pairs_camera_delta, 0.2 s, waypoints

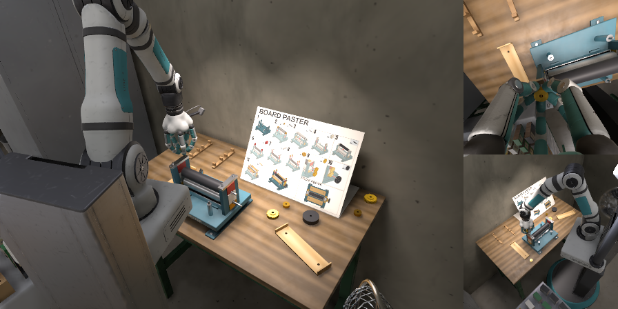R -178 -21 1203, 9 83 55, -35 55 -76, 20, tips 0 -18 147, 17 -5 146, 11 15 147, -10 15 146, -16 -5 146. Base. Camera 841, -9 -83 -56

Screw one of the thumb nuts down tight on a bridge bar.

position x=+1 y=+3 z=+1 rotation rx=+0.1 ry=+0.2 rz=+0.2 grip=-15 thumb thumb_x=+0 thumb_y=+13 thumb_z=-7 index index_x=-17 index_y=+7 index_z=-11 middle middle_x=-10 middle_y=-18 middle_z=-11 ring ring_x=+10 ring_y=-15 ring_z=-10 little little_x=+16 little_y=+6 little_z=-10 | base forward=+0 left=+0 turn_left=+0.0
